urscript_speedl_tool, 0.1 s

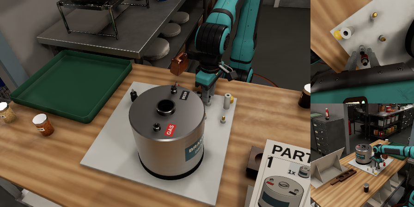R 124 597 628, 0 100 0, -60 0 -80, 32. Base. Camera 652, -8 70 71, 99 11 0

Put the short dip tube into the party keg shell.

speedl(in_tool([0.007, 0.000, -0.001, 0.00, 0.00, 0.00]), a=5)
rq_move(254)
set_base([0.000, 0.000, 0.00])
